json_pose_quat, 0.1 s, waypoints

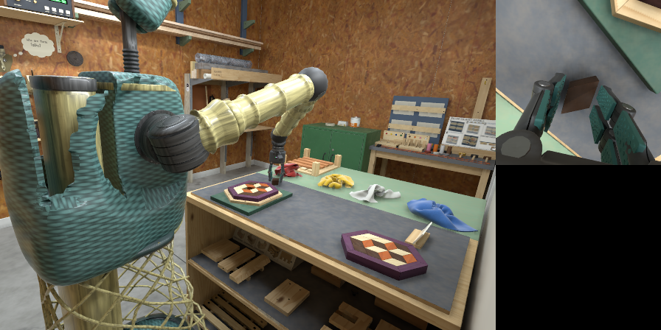R 812 40 51, -1 -1 -100, -55 84 0, 46. Base. Camera -304 -841 508, 69 68 -27, 71 -70 4
{"arm": {"position": [0.812, 0.040, 0.051], "rotation": [0.004, 0.284, -0.959, 0.002], "gripper": 0.046}, "base": [0.000, 0.000, 0.000]}

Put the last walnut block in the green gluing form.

{"arm": {"rotation": [0.002, 0.289, -0.957, 0.003], "gripper": 0.028}}
